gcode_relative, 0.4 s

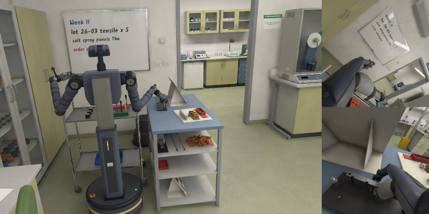R 493 -580 905, 40 -6 -92, -13 -99 0, 10, tips 15 33 124, 23 58 125, 7 58 125, -10 43 56, -22 41 51. L 509 326 1279, 36 -93 8, -93 -35 4, 96, tips 15 12 123, 21 -106 124, 4 -106 125, -13 -107 122, -28 -104 102. Base. Camera -1978 -177 1661, 94 -14 -31, -16 -99 -4

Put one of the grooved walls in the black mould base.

T1 G91 G1 X-0.1 Y0.2 Z-8.9 A0.1 B0.2 C0.0 S0.0
